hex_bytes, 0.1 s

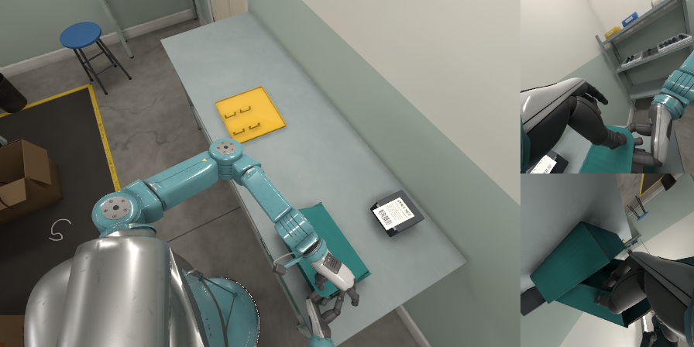R 191 824 66, 70 -7 71, -67 27 69, 0, tips 16 27 123, 19 40 121, 6 45 63. L 170 728 42, 17 91 -38, -84 33 43, 47, tips 15 -5 124, 15 -89 126, 7 -43 74. Base. Camera 939, -3 88 47, 100 3 0

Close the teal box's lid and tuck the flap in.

800800800800800800FFA8008008008008008008008008007CE80A8488227F980D827800800800800800800800800800800800800
